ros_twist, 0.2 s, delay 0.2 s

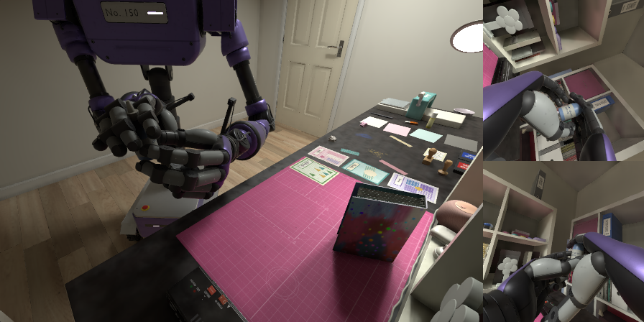R 823 322 226, 66 57 -49, 65 -12 75, 168, tips 27 -43 201, 40 207 201, 3 208 202, -22 208 196, -49 203 163. L 863 282 279, 50 -78 38, -85 -53 0, 68, tips 26 -35 217, 42 -129 219, 11 -129 219, -17 -71 115, -37 -68 104. Camera 1225 467 487, -84 -1 -54, -3 100 2

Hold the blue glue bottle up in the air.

right_twist: {linear: {x: 0.000, y: 0.000, z: 0.000}, angular: {x: 0.00, y: 0.00, z: 0.00}}
right_gripper: {position: 0.168}
right_thumb: {thumb_x: 0.000, thumb_y: 0.000, thumb_z: 0.000}
right_index: {index_x: 0.000, index_y: 0.000, index_z: 0.000}
right_middle: {middle_x: 0.000, middle_y: 0.000, middle_z: 0.000}
right_ring: {ring_x: 0.000, ring_y: 0.000, ring_z: 0.000}
right_little: {little_x: 0.000, little_y: 0.000, little_z: 0.000}
left_twist: {linear: {x: -0.015, y: 0.008, z: 0.001}, angular: {x: 0.03, y: 0.14, z: 0.00}}
left_gripper: {position: 0.060}
left_thumb: {thumb_x: 0.001, thumb_y: -0.009, thumb_z: 0.000}
left_index: {index_x: 0.000, index_y: 0.000, index_z: 0.000}
left_middle: {middle_x: 0.000, middle_y: 0.016, middle_z: 0.000}
left_ring: {ring_x: 0.000, ring_y: 0.000, ring_z: 0.000}
left_little: {little_x: 0.000, little_y: 0.000, little_z: 0.000}
